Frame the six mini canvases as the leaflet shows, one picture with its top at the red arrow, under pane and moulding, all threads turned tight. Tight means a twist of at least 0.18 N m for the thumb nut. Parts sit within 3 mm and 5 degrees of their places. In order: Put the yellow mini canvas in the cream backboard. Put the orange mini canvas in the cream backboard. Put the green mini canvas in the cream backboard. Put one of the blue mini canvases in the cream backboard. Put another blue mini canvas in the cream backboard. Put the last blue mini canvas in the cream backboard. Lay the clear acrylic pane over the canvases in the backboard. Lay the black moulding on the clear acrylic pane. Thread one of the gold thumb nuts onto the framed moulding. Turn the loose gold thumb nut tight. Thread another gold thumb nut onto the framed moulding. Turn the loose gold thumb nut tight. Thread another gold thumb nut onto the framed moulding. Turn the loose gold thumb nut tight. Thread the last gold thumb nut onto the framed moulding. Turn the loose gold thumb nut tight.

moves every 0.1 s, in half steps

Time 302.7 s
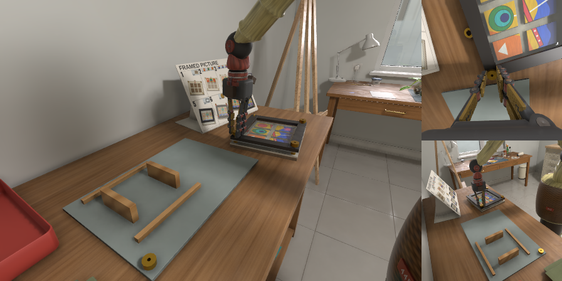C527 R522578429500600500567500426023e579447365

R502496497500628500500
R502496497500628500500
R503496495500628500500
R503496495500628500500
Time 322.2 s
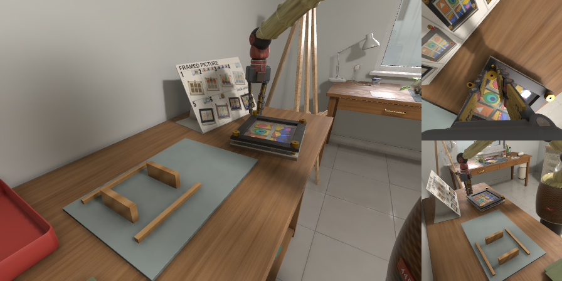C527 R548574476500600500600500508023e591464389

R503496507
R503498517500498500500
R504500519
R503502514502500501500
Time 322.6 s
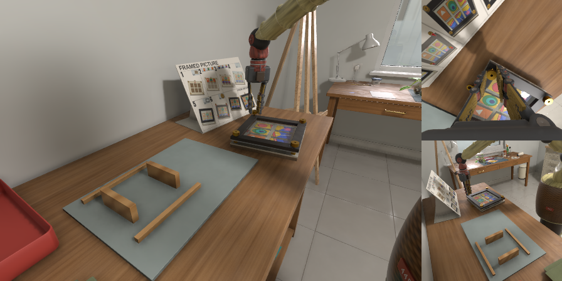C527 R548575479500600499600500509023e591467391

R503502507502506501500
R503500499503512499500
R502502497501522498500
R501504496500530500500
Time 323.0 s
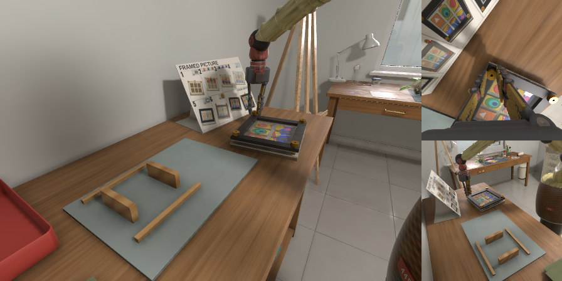C527 R548576480500600500600500498023e591467392

R501504498500532500500
R502504497500528500500
R502500497500518500500
hold
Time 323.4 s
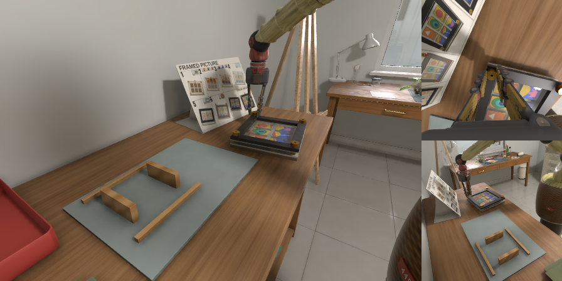C527 R548577480500600500598500482023e591468392

hold
R502500497500548500500
R502500497500596500500
R502500497500622500500
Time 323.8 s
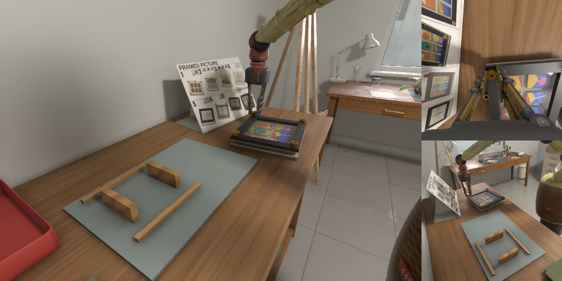C527 R548577480500600500582500443023e591468392

R502500497501622498500
R502500497501624498500
R502500497500624500500
R502500497500624500500
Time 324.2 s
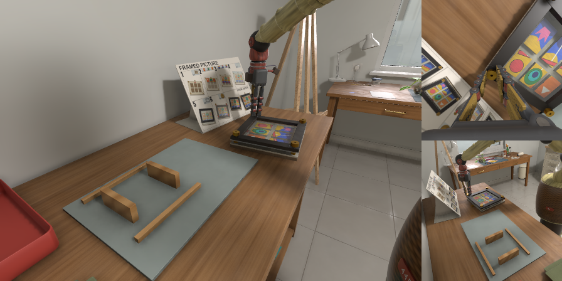C527 R548577480500600500510500400023e591468392

R502500497500624500500
R502500497500624500500
R502500497500624500500
R502500497500624500500
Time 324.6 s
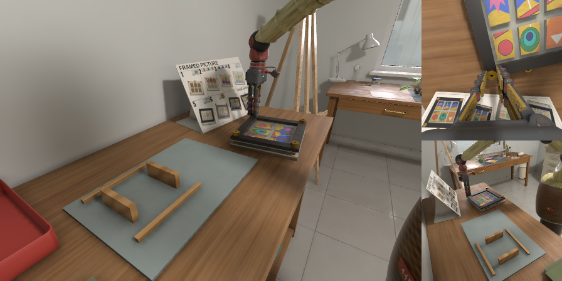C527 R548577480500600500430500428023e591468392

R502500497501624498500
R502502497501624498500
R502502497500624500500
R502500497500624500500
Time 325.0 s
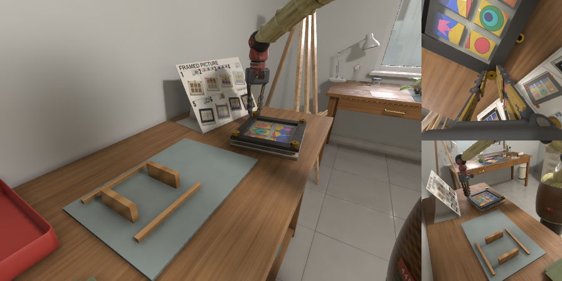C527 R548577480500600500400500507023e591468392

R502500497500624500500
R502502497501624498500
R502502497501624498500
R502502497501624498500
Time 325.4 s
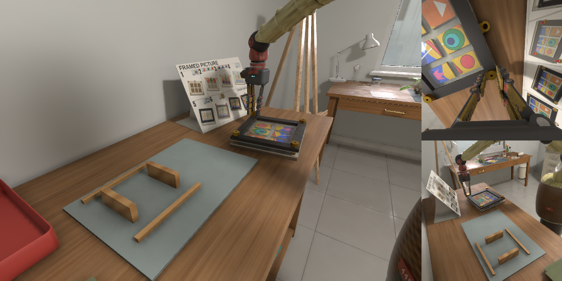C527 R548577480500600500440500580023e591469392

R502502497502624501500
R502502497502624501500
R502502497501624498500
R502502497501624498500
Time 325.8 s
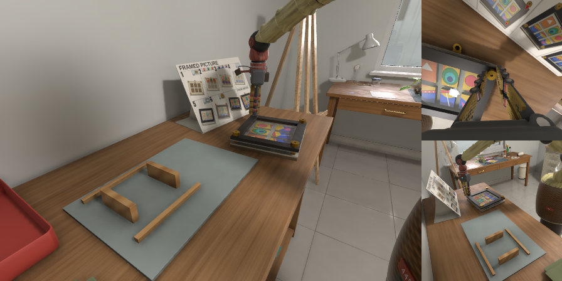C527 R548577480500600500523500597023e591468392

R502502497500616500510
R502502497500576500508
hold
Re497520501
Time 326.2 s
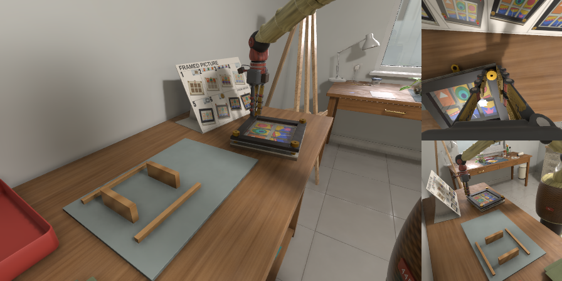C527 R548577480500600500562500578023e591469392

hold
hold
hold
hold
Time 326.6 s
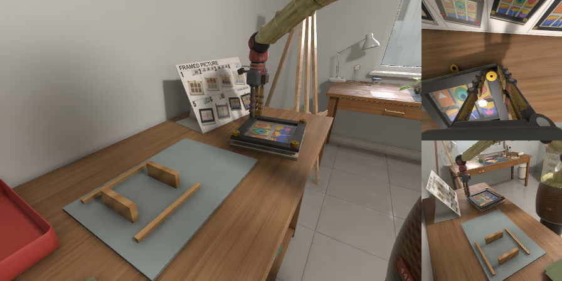C527 R548578480500600500562500578031e591469392

hold
hold
R501496498500502500500
hold
hold
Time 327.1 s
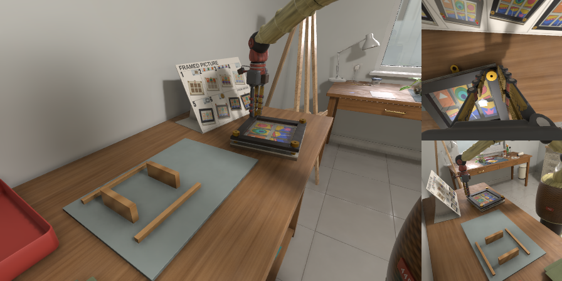C527 R548578480500600500563500578031e591469392

hold
hold
R503494495
hold
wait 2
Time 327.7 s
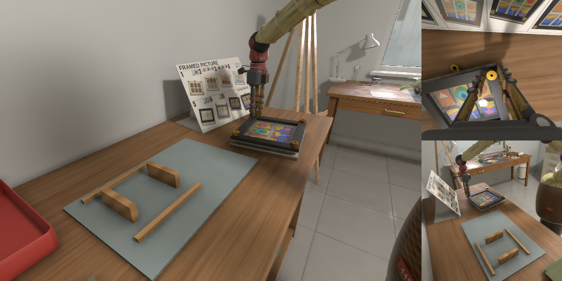C527 R548578480500600500563500578031e591469392

R501496498500450500500
R499494497500400500500
R499494497502374501500
R501492496499372502500
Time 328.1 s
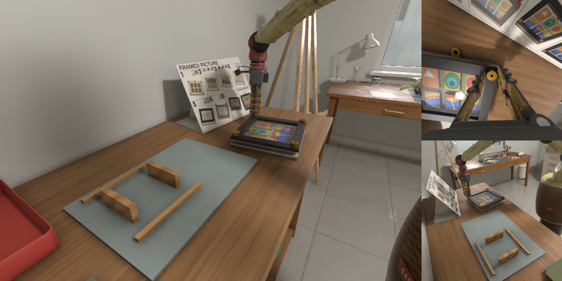C527 R548577480500600500513500599031e591469392

R502494497499372502500
R501494498500372500500
R502496497500372500500
R501496496500372500500
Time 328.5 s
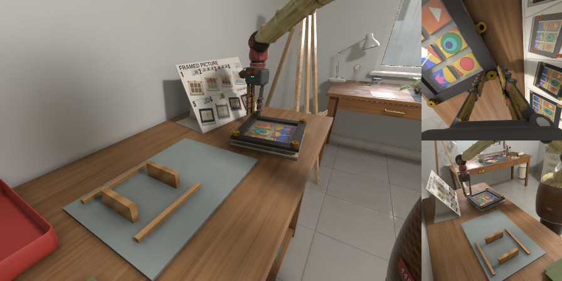C527 R548577480500600500430500571031e591468392

R502496497499372502500
R501496498499372502500
R503496499500374500500
R502496497500374500500
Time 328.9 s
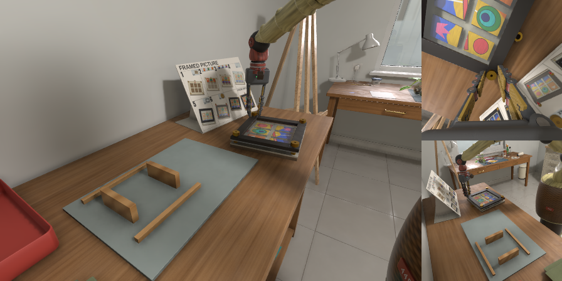C527 R548577480500600500401500490031e591469392

R501496496500372500500
R501494496500372500500
R501494498500372500500
R501496498499372502500
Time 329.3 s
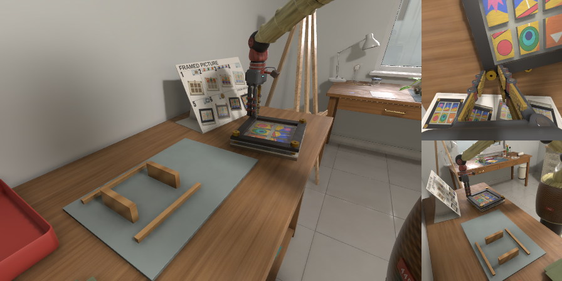C527 R548577480500600500446500416031e591468392

R501496498499372502500
R502496497500372500500
R502496497502372501500
R502496497500374500500
